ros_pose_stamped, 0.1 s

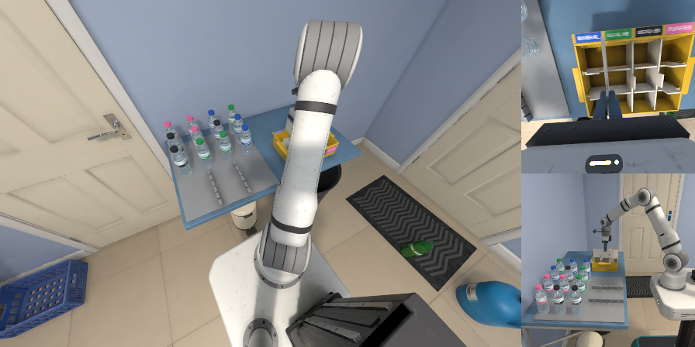R 469 -374 161, 5 -1 -100, -7 -100 1, 4. Base. Camera -12 113 692, 52 -30 -80, -50 -86 0
pose: {position: {x: 0.4694, y: -0.3738, z: 0.1607}, orientation: {x: 0.999, y: -0.035, z: 0.025, w: 0.005}}
gripper: {position: 0.0035}
base: {forward: 0.0000, left: 0.0000, turn_left: 0.000}

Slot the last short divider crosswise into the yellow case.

pose: {position: {x: 0.4696, y: -0.3739, z: 0.1555}, orientation: {x: 0.999, y: -0.035, z: 0.021, w: 0.002}}
gripper: {position: 0.0000}
